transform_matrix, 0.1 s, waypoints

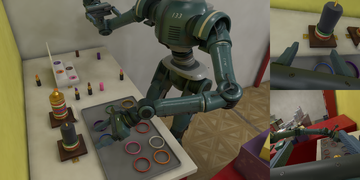R 398 -97 382, 15 99 -7, 99 -15 -8, 110. L 653 225 73, 75 -38 -54, -45 -89 0, 75. Base. Camera 890 762 703, -49 -65 -59, -80 60 0
right matrix: 0.085 0.985 0.148 0.398 0.057 -0.153 0.987 -0.097 0.995 -0.076 -0.069 0.382; gripper: 0.110
left matrix: 0.478 -0.450 0.754 0.653 -0.240 -0.893 -0.380 0.225 0.845 0.000 -0.535 0.073; gripper: 0.075
base: 0.000 0.000 0.000

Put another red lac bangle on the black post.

left matrix: 0.504 -0.382 0.775 0.605 -0.204 -0.924 -0.324 0.311 0.840 0.005 -0.543 0.063
